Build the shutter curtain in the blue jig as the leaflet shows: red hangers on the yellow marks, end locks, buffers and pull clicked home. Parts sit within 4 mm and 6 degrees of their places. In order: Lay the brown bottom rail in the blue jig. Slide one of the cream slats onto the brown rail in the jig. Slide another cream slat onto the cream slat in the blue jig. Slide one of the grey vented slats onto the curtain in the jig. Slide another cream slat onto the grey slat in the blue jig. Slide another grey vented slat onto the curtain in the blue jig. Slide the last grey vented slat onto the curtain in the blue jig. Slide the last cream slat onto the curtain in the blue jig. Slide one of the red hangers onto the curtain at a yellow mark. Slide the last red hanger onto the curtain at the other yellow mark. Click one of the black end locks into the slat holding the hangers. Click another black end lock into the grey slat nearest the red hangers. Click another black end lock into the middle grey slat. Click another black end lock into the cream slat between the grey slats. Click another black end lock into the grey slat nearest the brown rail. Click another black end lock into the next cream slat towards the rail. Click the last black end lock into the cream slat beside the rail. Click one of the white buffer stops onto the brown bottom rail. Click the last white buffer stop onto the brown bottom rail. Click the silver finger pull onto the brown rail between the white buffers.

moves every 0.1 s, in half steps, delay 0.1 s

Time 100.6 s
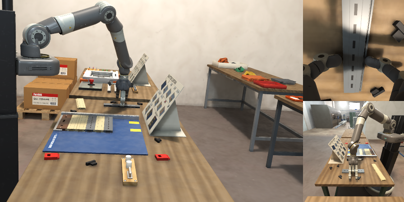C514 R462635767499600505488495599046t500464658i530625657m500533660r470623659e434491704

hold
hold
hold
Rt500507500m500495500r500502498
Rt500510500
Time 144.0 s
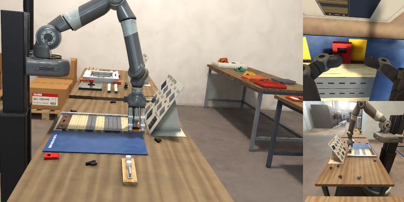C514 R489632647501600495513495401042t500466657i530616664m500531660r470616664e452474674

R501508430r500504496
R502514458i500503497r500503497
R501520487
R499520511
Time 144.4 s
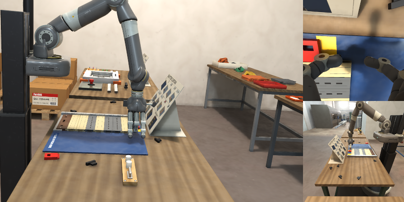C514 R489633632500600496513496401043t500466657i530623658m500532660r470620661e454476662

R496510534
R493502555r500505496
R491500572
R489500581r500503497
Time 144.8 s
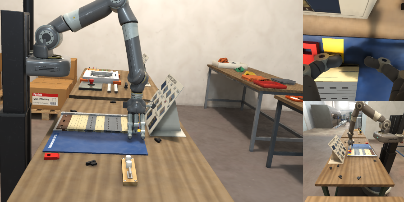C514 R489636638501600495513495401043t500466657i530624657m500532660r470622660e455477666

R491500570
R493500555
R495500538
R498500523
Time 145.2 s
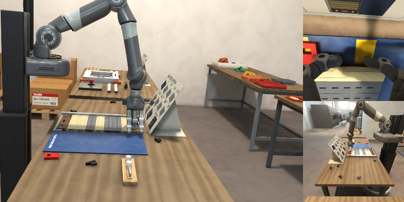C514 R487636654501600495513495401043t500466657i530624657m500532660r470625657e453476677

R499500511
hold
hold
hold
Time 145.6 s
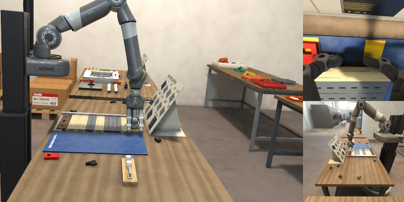C514 R486636657501600495513495401043t500466657i530624657m500532660r470625657e452476680

R501488496
R501472489
R497456488
R492448485
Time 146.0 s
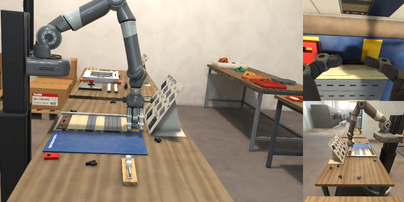C514 R486633656501600495513495401043t500466657i530624657m500532660r470625657e451474679

R480454468500498500500
R464466445
R449474422500496502500
R440476410500496502500
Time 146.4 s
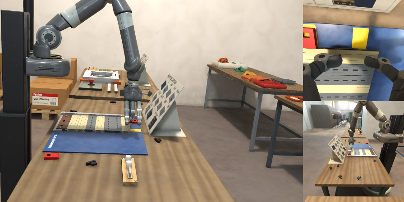C514 R482623649501600495514495401043t500466657i530624657m500532660r470625657e445465675

R435482405500496500500
R432490404500496500500
R434496401500496500500
R434500401500496500500
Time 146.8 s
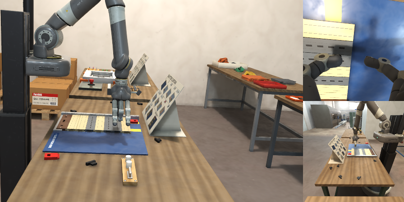C514 R467619628501600496517495402043t500466657i530624657m500532660r470625657e440458656

R434500401499496502500
R432500402499496502500
R432500404500496500500
R432500404500496500500
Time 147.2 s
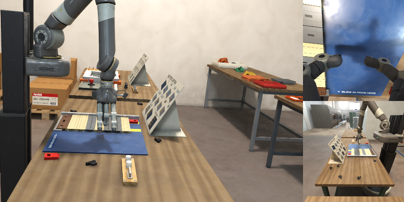C514 R453619606501600495521495402043t500466657i530624657m500532660r470625657e433456635

R434500403500496500500
R434500403500496500500
R432500404500496500500
R432502402498496500500
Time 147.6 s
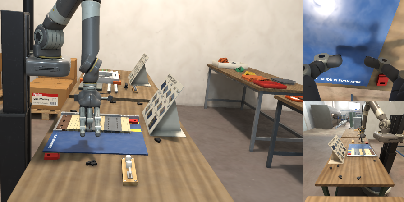C514 R438619584501600496525496403043t500466657i530624657m500532660r470625657e423457617

R432506402498496500500
R434510403
R438518408500496500500
R444524415
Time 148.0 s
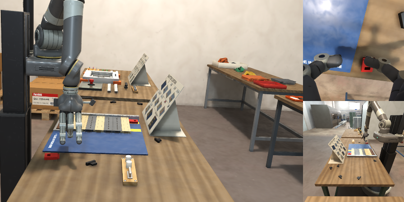C514 R422621562502600496528495404043t500466657i530624657m500532660r470625657e412460602

R457522437498498500500
R471516460
R487508483
hold
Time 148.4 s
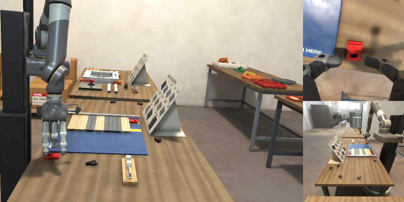C514 R412625547502600496530496405043t500466657i530624657m500532660r470625657e405467592

R500498500
hold
R500500500
R500512498500502500500
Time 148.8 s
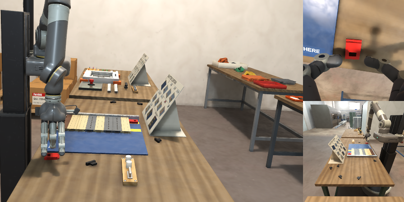C514 R412626547501600495530495405043t500466657i530624657m500532660r470625657e405467591

R497524497500506500500
R498536499500508500500
R498542500
R498536500500502500500
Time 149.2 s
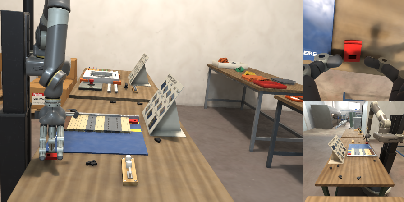C514 R412631546501600495526495404043t500466657i530624657m500532660r470625657e405471589

R500522498
R500510500
hold
R500500502
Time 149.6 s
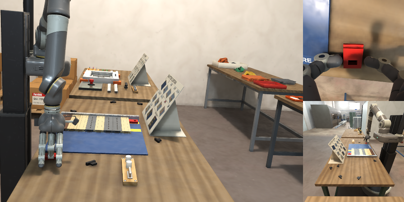C514 R411636546501600495525495403043t500466657i530624657m500532660r470625657e406475585

hold
Rt500505500m500496500
Rt500512500m500488500
R500502500t500502500m500499500
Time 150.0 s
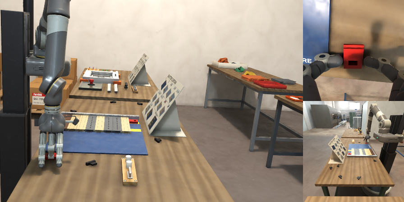C514 R411636546501600495525495403038t500468657i530624657m500530660r470625657e406475585

Rt500502500i500498502m500498499r500496503
Rt500501499i500495504m500497498r500493506
R500500500i500494505m500497499r500493506
Rt500502499i500493506r500492506
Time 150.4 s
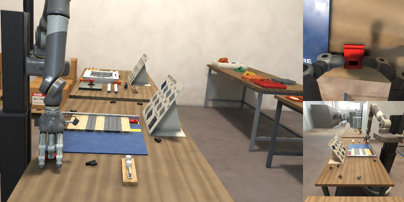C514 R412636546501600495525495403032t500471658i530621659m500527660r470620661e406475585

Ri500494505m500497499r500492506
Ri500493505r500492506
Ri500492505m500496499r500492505
Ri500492505
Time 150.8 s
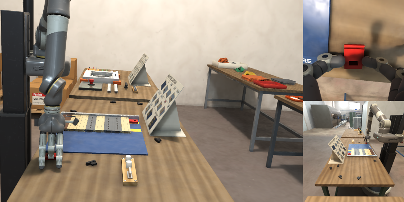C514 R411636546501600495525495403032t500471657i530613666m500527660r470611668e406475585

hold
R500498500t500502500i500496503r500499501
R500488500
R502474501500498500500
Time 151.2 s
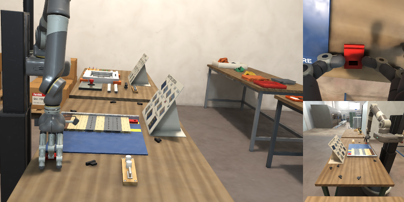C514 R411636546501600495525495403032t500471658i530606670m500527660r470606670e406475585

R508460508500486500500
R516454515500472500500
R529450524500452500500
R542448535500432500500
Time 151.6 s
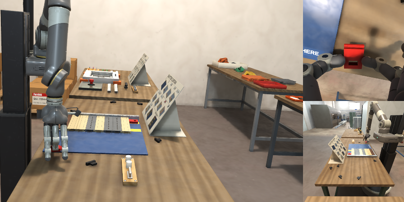C514 R414627549502600495541495409032t500471658i530605671m500526660r470606671e405469590

R550460543500416502500
R555474546500408502500
R557488546502406500500
R557496546502406500500
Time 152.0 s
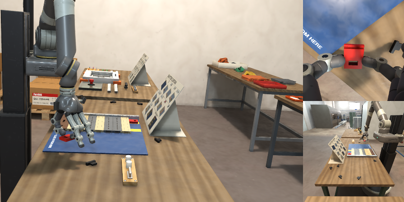C514 R426619558504600497589495454032t500471658i530605671m500526660r470606671e403461597

R555500548500406500500
R558500549500406500500
R557500547502406500500
R557500546502406500500
